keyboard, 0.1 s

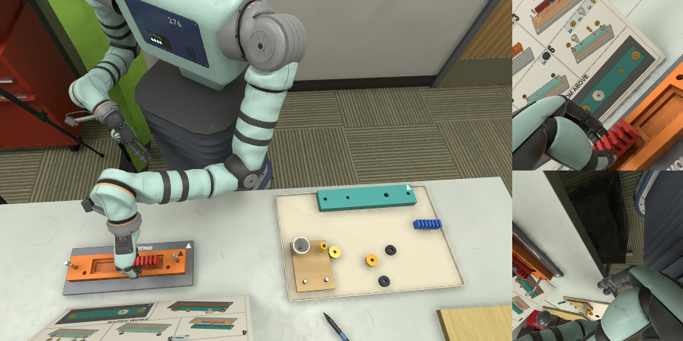R -290 659 431, 56 -25 -79, 42 91 1, 81, tips 13 -10 103, 18 89 104, 3 90 105. L -255 723 168, 1 100 2, -10 -2 99, 15, tips 13 -23 105, 17 -51 106, 3 -51 105. Base. Camera 792, 3 87 50, 100 -3 0

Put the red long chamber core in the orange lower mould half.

L> x15
